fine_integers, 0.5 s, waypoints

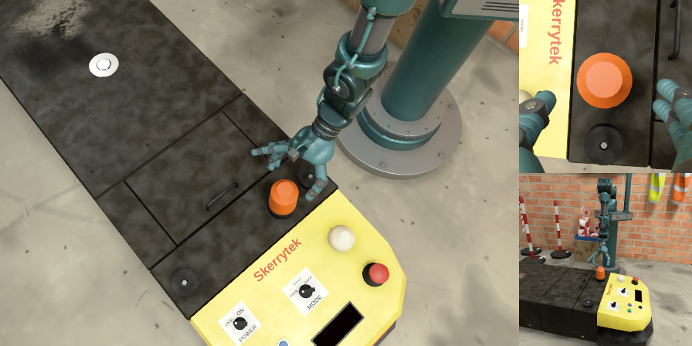R 404 447 445, 35 41 -84, 76 -65 0, 94, tips 0 -57 145, 35 102 129, 12 55 147, -12 55 147, -35 99 132. Camera 482 829 1350, 0 -40 -92, -100 -6 3
40390,44731,44516,-25557,-11709,-7421,9438,0,-5730,14464,3454,10223,12927,1152,5546,14697,-1152,5510,14655,-3455,9949,13194

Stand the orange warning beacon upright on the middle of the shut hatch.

41642,46269,37911,-25548,-11702,-7445,8809,0,-5277,14464,3454,10143,12996,1151,5029,14693,-1152,4799,14654,-3454,10178,12962
